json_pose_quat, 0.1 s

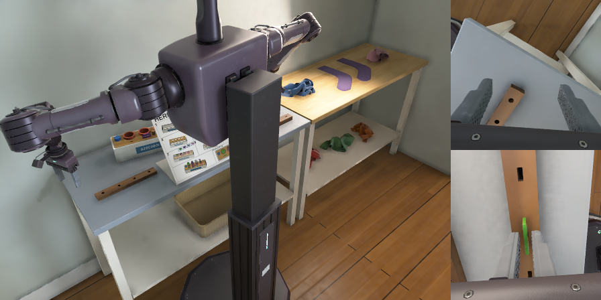R 253 -551 57, 0 0 -100, -98 17 0, 13. L 463 368 157, 0 0 -100, 96 28 0, 75. Base. Camera -640 667 985, 56 -58 -59, -73 -68 -4
{"right": {"position": [0.253, -0.551, 0.057], "rotation": [0.002, -0.643, 0.766, -0.001], "gripper": 0.013}, "left": {"position": [0.463, 0.368, 0.157], "rotation": [0.001, 0.601, 0.799, -0.001], "gripper": 0.075}, "base": [0.000, 0.000, 0.000]}

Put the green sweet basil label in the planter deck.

{"right": {"position": [0.253, -0.552, 0.043], "rotation": [0.003, -0.643, 0.766, -0.002]}}
